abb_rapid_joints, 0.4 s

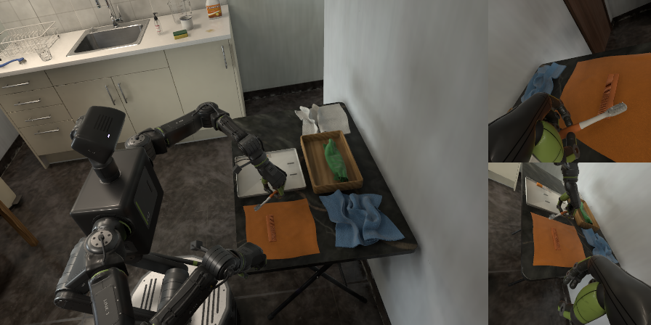R joints 79 70 -68 116 97 -66 -9, 429 -227 119, 0 0 -100, 58 81 0, 28, tips 15 25 125, 24 68 126, 6 68 125, -10 40 66, -21 39 59. L joints 85 45 -86 103 73 -57 24, 522 111 57, 0 0 -100, -78 63 0, 3, tips 17 -32 107, 20 -54 108, 7 -45 63, -10 -43 56, -22 -42 51. Torso joints 255. Base. Camera 546 -771 1029, -10 74 -66, 99 0 -15
T_ROB_R: MoveAbsJ [79.3,70.0,-68.0,116.3,97.5,-65.7,-9.4], vmax, fine, tool0;
T_ROB_R: g_MoveTo 28.4;
T_ROB_R: Set_thumb [15.2,24.9,124.5];
T_ROB_R: Set_index [23.7,68.3,125.6];
T_ROB_R: Set_middle [6.1,68.4,125.4];
T_ROB_R: Set_ring [-10.0,40.5,65.9];
T_ROB_R: Set_little [-21.3,38.9,59.4];
T_ROB_L: MoveAbsJ [85.1,44.5,-86.3,103.1,72.9,-56.6,23.5], vmax, fine, tool0;
T_ROB_L: g_MoveTo 2.9;
T_ROB_L: Set_thumb [17.0,-31.7,106.5];
T_ROB_L: Set_index [20.4,-54.3,108.1];
T_ROB_L: Set_middle [6.5,-44.7,62.7];
T_ROB_L: Set_ring [-10.4,-42.6,55.9];
T_ROB_L: Set_little [-22.2,-42.2,50.7];
Set_torso [254.6];
Set_base [0.0,0.0,0.0];

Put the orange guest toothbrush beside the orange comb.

T_ROB_R: g_MoveTo 28.3;
T_ROB_R: Set_thumb [15.3,24.9,124.5];
T_ROB_R: Set_index [23.7,68.2,125.6];
T_ROB_R: Set_middle [6.1,68.4,125.8];
T_ROB_R: Set_ring [-10.0,40.6,65.4];
T_ROB_R: Set_little [-20.7,39.3,59.1];
T_ROB_L: MoveAbsJ [86.0,37.9,-88.3,107.9,58.3,-65.9,52.4], vmax, fine, tool0;
T_ROB_L: g_MoveTo 0.0;
T_ROB_L: Set_thumb [16.8,-33.9,104.5];
T_ROB_L: Set_index [20.3,-47.6,104.0];
T_ROB_L: Set_middle [6.5,-44.8,62.6];
T_ROB_L: Set_ring [-10.5,-42.2,56.1];
T_ROB_L: Set_little [-21.8,-42.2,50.7];
